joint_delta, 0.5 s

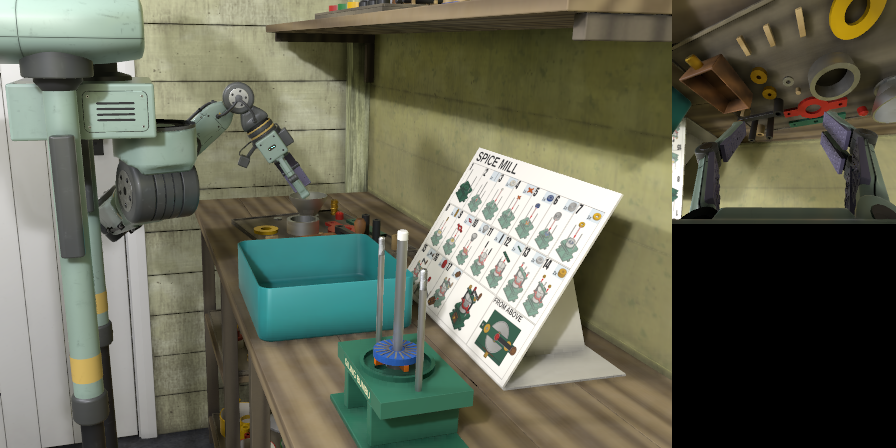R joints -109 67 54 122 -90 -97 4, 552 323 133, 56 -10 -82, 17 99 -1, 93. Torso joints 597. Base. Camera 194 -1147 448, 28 93 -25, 96 -28 1

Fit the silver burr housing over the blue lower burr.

R508478533371553531638500 B500500500
